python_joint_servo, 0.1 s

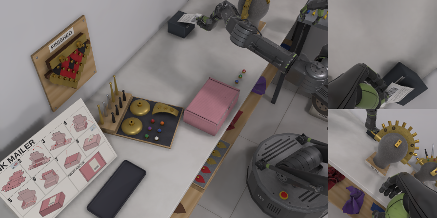R joints 96 79 -92 129 77 -53 26, 424 -242 135, 7 5 -100, 86 50 9, 42, tips 15 19 124, 21 75 125, 4 75 125, -12 76 122, -27 77 109. L joints 97 19 -118 54 79 -46 -119, 760 213 106, 95 18 -24, 23 11 97, 0, tips 15 -40 123, 21 -51 125, 4 -51 125, -13 -47 122, -27 -48 109. Torso joints 324. Base. Camera -454 1192 1262, 54 -34 -77, -53 -85 0
right.servo_j([1.669, 1.374, -1.604, 2.248, 1.337, -0.926, 0.446])
right.gripper.move(0.042)
right.move_thumb(0.015, 0.019, 0.124)
right.move_index(0.021, 0.075, 0.125)
right.move_middle(0.004, 0.075, 0.125)
right.move_ring(-0.012, 0.076, 0.122)
right.move_little(-0.027, 0.077, 0.109)
left.servo_j([1.699, 0.324, -2.060, 0.941, 1.380, -0.802, -2.080])
left.gripper.move(0.000)
left.move_thumb(0.015, -0.040, 0.123)
left.move_index(0.021, -0.051, 0.125)
left.move_middle(0.004, -0.051, 0.125)
left.move_ring(-0.013, -0.047, 0.122)
left.move_little(-0.027, -0.048, 0.109)
torso.move(0.324)
base.move(0.000, 0.000, 0.000)

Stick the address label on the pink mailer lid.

right.servo_j([1.670, 1.374, -1.604, 2.248, 1.337, -0.927, 0.446])
right.move_thumb(0.015, 0.018, 0.124)
right.move_index(0.021, 0.076, 0.125)
right.move_middle(0.004, 0.076, 0.125)
left.servo_j([1.844, 0.407, -2.071, 1.186, 1.352, -0.899, -1.959])
left.move_thumb(0.016, -0.051, 0.119)
left.move_index(0.020, -0.045, 0.122)
left.move_middle(0.004, -0.047, 0.123)
